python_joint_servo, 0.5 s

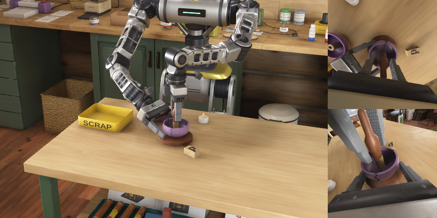R joints 42 14 -49 67 -95 39 -54, 572 51 36, 36 83 -43, 92 -40 0, 92. L joints 76 6 -68 48 -114 96 -21, 576 68 97, 0 0 -100, 86 50 1, 44. Torso joints 436. Camera 2099 496 815, -87 -27 -40, -30 96 0
right.servo_j([0.733, 0.238, -0.849, 1.168, -1.659, 0.688, -0.941])
right.gripper.move(0.092)
left.servo_j([1.330, 0.099, -1.189, 0.843, -1.993, 1.668, -0.366])
left.gripper.move(0.044)
torso.move(0.436)

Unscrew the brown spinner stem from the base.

right.servo_j([0.734, 0.236, -0.860, 1.154, -1.671, 0.694, -0.937])
left.servo_j([1.362, 0.105, -1.262, 0.830, -1.916, 1.638, -1.561])
torso.move(0.435)
